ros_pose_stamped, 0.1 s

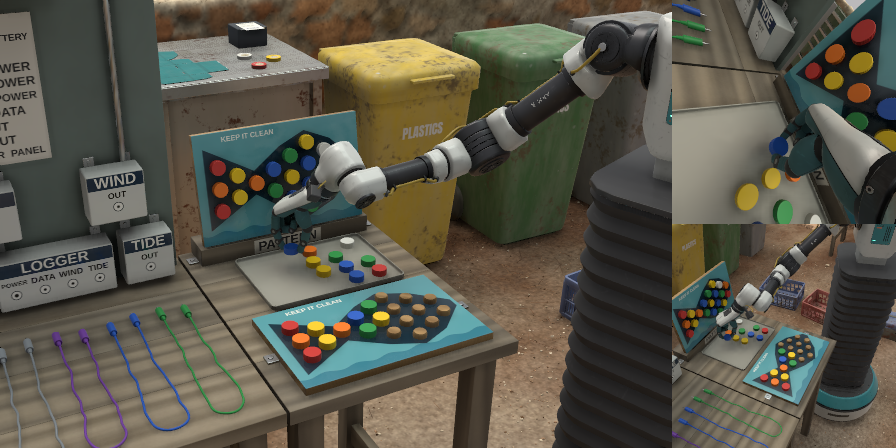R 432 -639 55, 0 -1 -100, 39 -92 1, 13, tips 15 26 124, 15 66 125, 6 44 69, -10 40 61, -21 40 55. Base. Camera 1484 490 850, -65 -62 -44, -69 72 1
pose: {position: {x: 0.4316, y: -0.6388, z: 0.0546}, orientation: {x: 0.980, y: 0.199, z: 0.000, w: 0.005}}
gripper: {position: 0.0133}
thumb: {thumb_x: 0.0153, thumb_y: 0.0262, thumb_z: 0.1241}
index: {index_x: 0.0152, index_y: 0.0655, index_z: 0.1253}
middle: {middle_x: 0.0064, middle_y: 0.0435, middle_z: 0.0688}
ring: {ring_x: -0.0099, ring_y: 0.0400, ring_z: 0.0612}
little: {little_x: -0.0208, little_y: 0.0400, little_z: 0.0552}
base: {forward: 0.0000, left: 0.0000, turn_left: 0.000}

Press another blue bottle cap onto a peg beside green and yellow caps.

pose: {position: {x: 0.4409, y: -0.5860, z: 0.0609}, orientation: {x: 0.966, y: 0.259, z: 0.000, w: 0.004}}
gripper: {position: 0.0003}
thumb: {thumb_x: 0.0165, thumb_y: 0.0467, thumb_z: 0.1182}
index: {index_x: 0.0182, index_y: 0.0468, index_z: 0.1194}
middle: {middle_x: 0.0064, middle_y: 0.0435, middle_z: 0.0658}
ring: {ring_x: -0.0099, ring_y: 0.0400, ring_z: 0.0582}
little: {little_x: -0.0208, little_y: 0.0400, little_z: 0.0532}
